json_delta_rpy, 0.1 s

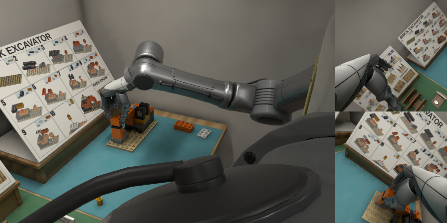R 721 -238 97, 2 1 -100, 96 28 2, 14, tips 15 30 134, 16 70 135, 7 49 68, -12 46 60. L 607 185 370, 0 0 -100, -100 0 0, 104, tips 9 10 133, 25 -112 135, 6 -113 135, -11 -113 131. Base. Camera 87 282 581, 55 -67 -50, -77 -63 0

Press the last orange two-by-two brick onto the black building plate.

{"right": {"position": {"x": -0.2, "y": -0.1, "z": -2.7}, "grip": 0.00}}
